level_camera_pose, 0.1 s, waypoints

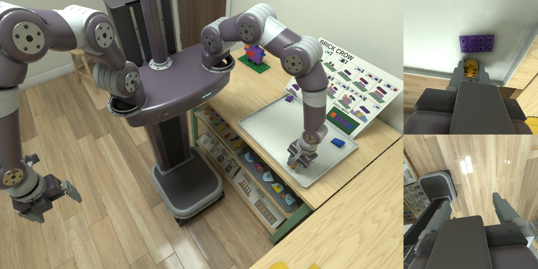R -418 631 219, 0 100 0, -83 0 -55, 94. L 373 839 465, 0 100 1, 55 1 -83, 30. Base. Camera 866, -1 80 60, 100 2 0
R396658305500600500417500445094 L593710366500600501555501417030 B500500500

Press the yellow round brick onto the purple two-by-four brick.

R395657305500600500417500445094 L593703371500600501555501416021 B500500499
